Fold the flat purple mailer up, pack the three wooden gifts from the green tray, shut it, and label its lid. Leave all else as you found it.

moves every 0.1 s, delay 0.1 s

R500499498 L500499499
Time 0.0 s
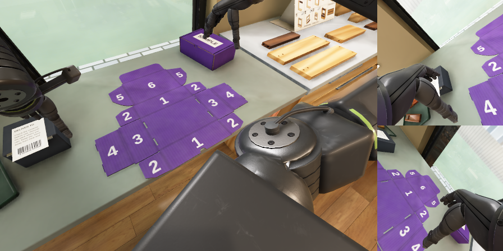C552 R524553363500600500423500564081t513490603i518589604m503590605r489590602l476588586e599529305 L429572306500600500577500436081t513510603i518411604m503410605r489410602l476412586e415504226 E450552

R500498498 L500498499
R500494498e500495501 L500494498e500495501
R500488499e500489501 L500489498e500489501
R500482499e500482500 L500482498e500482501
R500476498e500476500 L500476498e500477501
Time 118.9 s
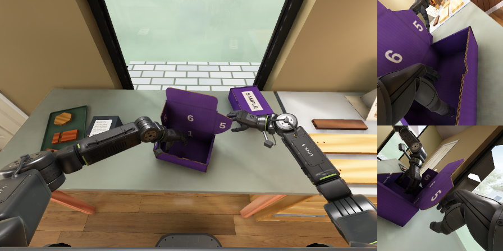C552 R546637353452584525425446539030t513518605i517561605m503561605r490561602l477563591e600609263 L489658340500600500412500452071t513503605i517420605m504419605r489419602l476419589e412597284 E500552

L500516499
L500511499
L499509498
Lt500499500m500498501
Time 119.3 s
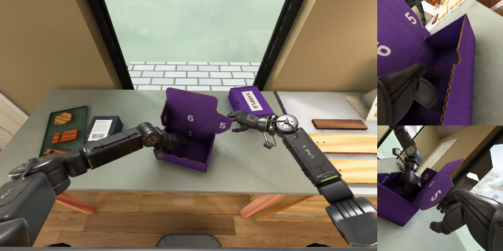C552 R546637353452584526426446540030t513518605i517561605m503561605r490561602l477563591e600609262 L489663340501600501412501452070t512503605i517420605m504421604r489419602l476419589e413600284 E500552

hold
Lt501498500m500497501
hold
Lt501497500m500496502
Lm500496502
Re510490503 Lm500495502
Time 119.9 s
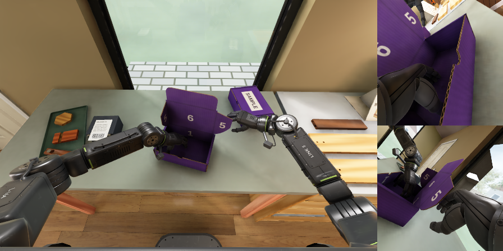C552 R546637353452584525426446540030t513518605i517561605m503561605r490561602l477563591e600609263 L489664341501600501412501452071t512504604i517419605m503421604r489419602l476419589e414600284 E500552

R499500500e521478507 Lt501496501
Re529467511 Lm500495502
Re529462514
Re525462515
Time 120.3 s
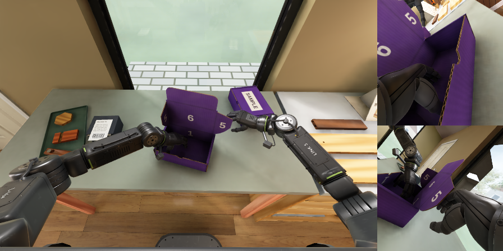C552 R546637353452584526426446540030t513518605i517561605m503561605r490561602l477563591e605604265 L489663341501600501412501452071t512503604i517419605m503420605r489419602l476419589e414600285 E500552

Re521463515 Lt501496501m500494502
Re516465515
Re513467516
Re510468516 Lt501496501
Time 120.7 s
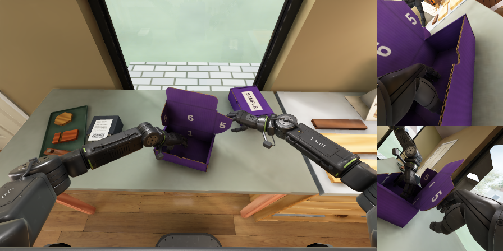C552 R546637353452584526426445540030t513518605i517561605m503561605r490561602l477563591e612593270 L489663341501600502412502452070t512503604i517419605m504420605r489419602l476419589e414600284 E500552

Re508470515 Lm500493501
Re505471515
R501500498e504477511 L499510498t501495501
R501500493500501500500e506485501 L499511498m499492501
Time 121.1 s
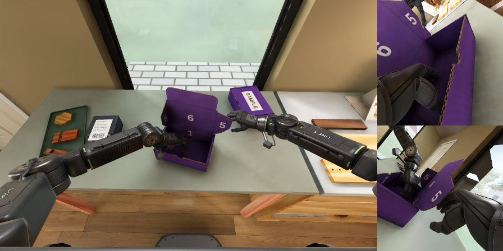C552 R546637353452584526426445540030t513518605i517561605m503561605r490561602l477563591e615583275 L489663341501600501412502452070t513503605i517419605m504420605r489419602l476419589e413600284 E500552

R499500485500502500500e509492492
R497499478501503500500
R493500473501505500500
R490501470500506501500 Lm499491501
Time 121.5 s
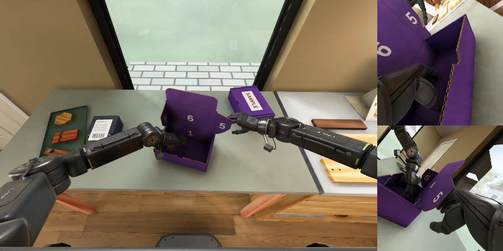C552 R546636350453584527427445541030t513518605i517561605m503561605r490561602l477563591e617579274 L489663341501600501412502452070t512503605i517419605m503420605r489419602l476419589e414600285 E500552

R486501470500508501500i501500500 Lt502495500
R481500473501510502500
R477498478501512502500i501500500
R472495484501514502500 Lm500490501
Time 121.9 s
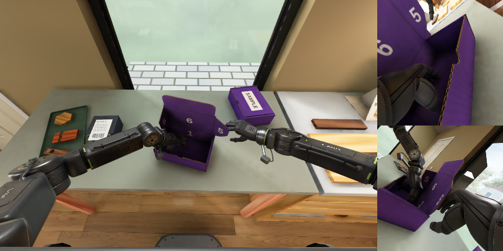C552 R542637341454583532431445547030t513518605i517561605m503561605r490561602l477563591e620581267 L489663341501600502412502452070t512503604i517419605m503420605r489419602l476419589e413600284 E500552

R469493492501518501500 L499511499
R468493499501524501500 Lt502494501
R469494504502528501500i501503501
R471496506502529501500
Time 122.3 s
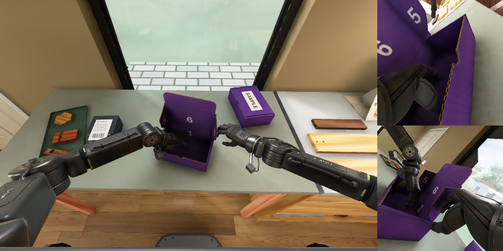C552 R533635337460582540442443558029t513518605i517558605m503561605r490561602l477563591e618590261 L489663341501600502412502452070t512503604i517419605m503420605r489419602l476419589e413600285 E500552

R474498508502528502500i501504501 Lm499490501
R476499511501528502500i501505500
R478500514501527501500 Lt502494502m499489501
R479501517501527501500m500502500e445540499
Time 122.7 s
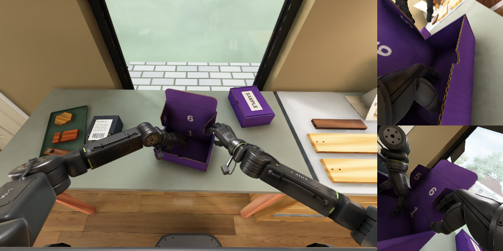C552 R525634340473581552462441572030t513518605i518561606m503560605r490561602l477563591e606607256 L489663341501600502412502452070t512502604i517419605m503420605r489419602l476419589e413600285 E500552

R482502520502527500500
R485502522502527500500
R488502523501526500500i499498500m501503501 Lm500489500
R492502523501526500500
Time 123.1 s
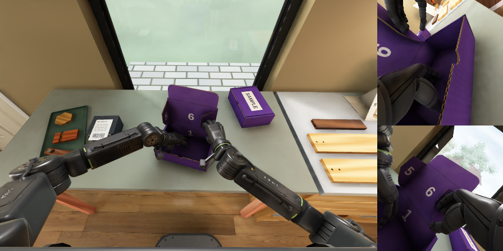C552 R520635345488580559484440578031t513518605i518563605m503560605r490561602l477563591e589619256 L489663341501600502412501452069t512501605i517419605m503419606r489419602l476419589e414600285 E500552

R496501523500521500500 Lt503496500
R501501523500515500500m500503500
R503500519500509500500
hold
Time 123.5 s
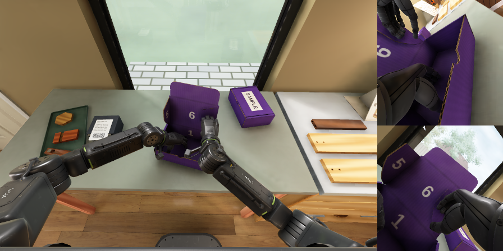C552 R519635352503580560503440580030t513518605i517561605m504560605r490561602l477563591e575624258 L489663341501600501412501452069t513501605i517419605m504419605r489419602l476419589e414600285 E500552

Rm500505501 Lt502497500m499490500
R502501504
hold
Rm499505501
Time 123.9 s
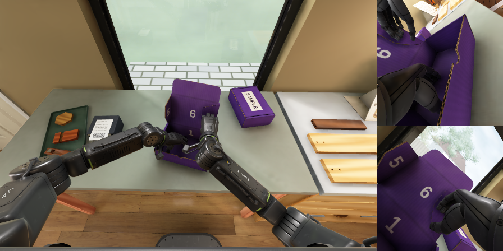C552 R520635354505580560506439579030t513518605i517560605m504560605r490561602l477563591e572625260 L489663341501600502412502452070t513501604i517419605m504419605r489419602l476419589e414600285 E500552

L501501501500500500500t502497501
Lt502498501m499491500
hold
Lm499500500
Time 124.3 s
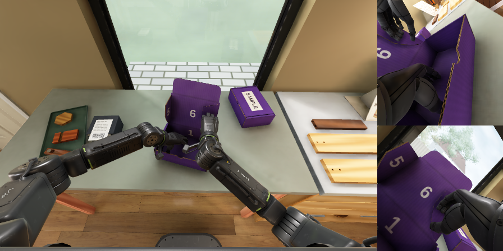C552 R519635354505580560506440579030t513518605i517561605m503561605r490561602l477563591e572625259 L489663341501600501412501452075t514502604i517419605m503410605r489419602l476419589e414600284 E500552

Rm499504502 Lm500503500
Lm500505500
L501499499t500497500m500506500
Rm500504501 Lm500506500
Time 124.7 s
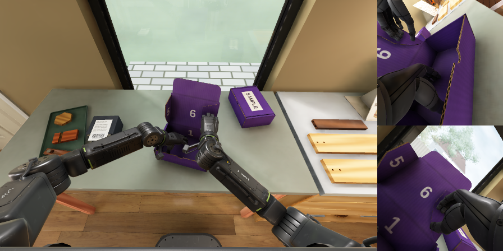C552 R519635354505580560506440579031t513518605i517561605m503561606r490561602l477563591e572625259 L489663341501600501412501452073t514502605i517419605m503413605r489419602l476419589e414600284 E500552

Lt499497500
Lm501503500
hold
L500500499500500500500t498498501
Rm500502501
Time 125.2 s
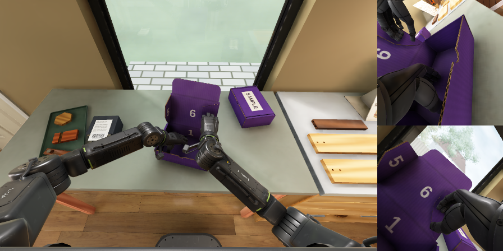C552 R520635354505580560507440579031t513518605i517561605m503562606r490561602l477563591e572625259 L490663340501600501412501452069t514501604i517419605m503419605r489419602l476419589e414600284 E500552

Rm500502500
Lt498499500
R500501496 L500500500t498502500i500498501m500498500r500498500l500498499
R496501486m500501501 Lt498503500
R493500471 Lt497503499i500498500r500498500
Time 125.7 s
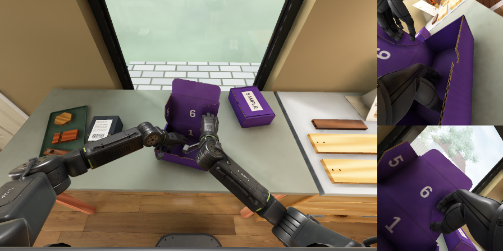C552 R519635354505580560506440579031t513518605i517561605m504562605r490561602l477563591e572625258 L490663340501600501412501452070t513501605i517419605m504419605r489419602l476418589e414600284 E500552

R490500452498499500500 Lt498503499
R495499440495497500500e512505465 Lt498503499
R512497439488493500500m500499500e532497468 Lt499503499
R531495444482490500500m500498499e552487476 Lt501501500
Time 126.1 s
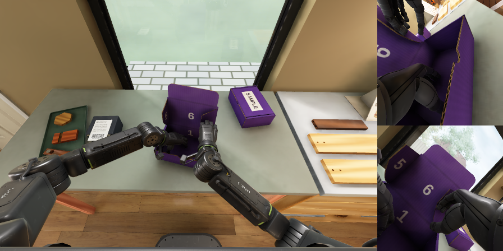C552 R517635341505581559506441581032t513518605i517561605m503563606r490561602l477563591e573626250 L489663340501600501412501452074t512504605i517417605m504417605r489417602l476417588e414600283 E500552

R547493452477487499500
R551493459476486499500 L501498499t501499500
R546493466478487499500 L500493497499500501500
R535494474483489499500 L498484495
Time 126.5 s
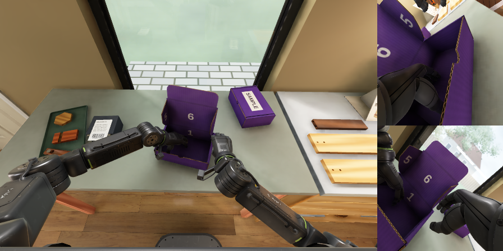C552 R529634325499591541496459591031t513518605i517561605m504561605r490561602l477563591e591621244 L489663340501600501412501452075t512505605i517417605m504417605r489417602l476417588e413600284 E500552

R521495483489493499500 L497465494
L496448493
L494436492500500499500
L486436490501500498500
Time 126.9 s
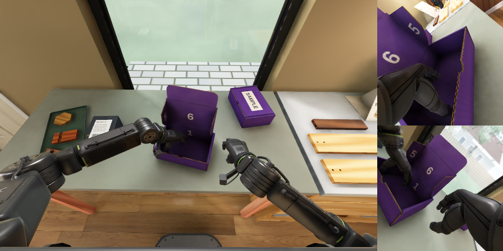C552 R537632319496596527487473595031t513518605i517561605m504561605r490561602l477563591e603613242 L489654339500600500412500452075t512504604i517417605m504417605r489417602l476417588e410596284 E500552

L468450486502499496500
L451467483504498493500
L438482480505497491500
L434490480505497490500
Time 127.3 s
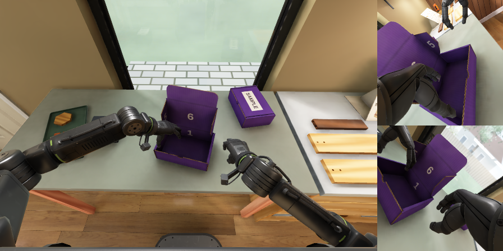C552 R537632318496597526486474596031t513518605i517561605m504561605r490561602l477563591e603613242 L481637335504600503413505451075t512504604i517417605m504417605r489417602l476417588e399589279 E500552

L441494483504497492500
R500500499 L455497487503498494500
L473498492
L487499496501499498500
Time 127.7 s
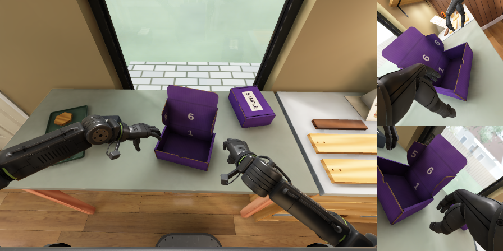C552 R538632319497596526486474595031t513518605i517561605m504561605r490561602l477563591e604613243 L463635331513599508415515449075t512504604i517417605m504417605r489417602l476417588e386581265 E500552

hold
hold
hold
hold
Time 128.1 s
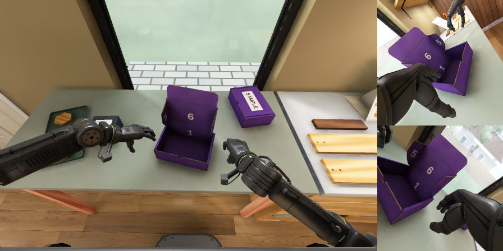C552 R538632319497597526486474596031t513518605i517561605m504561605r490561602l477563591e604613243 L459635330515598509416517448075t512504604i517417605m504417605r489417602l476417588e384580262 E500552

hold
hold
R501499498
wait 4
B500504498
